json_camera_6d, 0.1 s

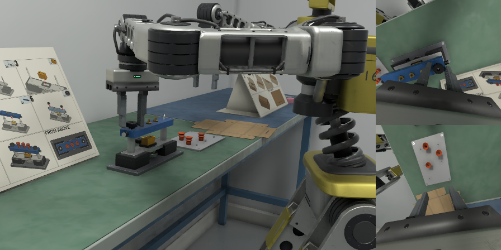R 52 -124 1316, -5 97 22, -89 -15 44, 51. L -129 -8 996, -5 97 22, -86 7 -51, 34. Base. Camera 331, 5 -97 -22
{"right": {"position": [0.052, -0.124, 1.316], "rotation": [-0.461, 0.169, -0.871, -0.886, -0.148, 0.440], "gripper": 0.051}, "left": {"position": [-0.129, -0.008, 0.996], "rotation": [0.509, 0.215, -0.833, -0.859, 0.066, -0.507], "gripper": 0.034}, "base": [0.000, 0.000, 0.000]}

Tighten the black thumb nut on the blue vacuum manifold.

{"right": {"position": [0.052, -0.124, 1.316], "rotation": [-0.461, 0.169, -0.871, -0.886, -0.148, 0.440], "gripper": 0.051}, "left": {"position": [-0.129, -0.008, 0.996], "rotation": [0.557, 0.210, -0.803, -0.829, 0.079, -0.554], "gripper": 0.039}, "base": [0.000, 0.000, 0.000]}
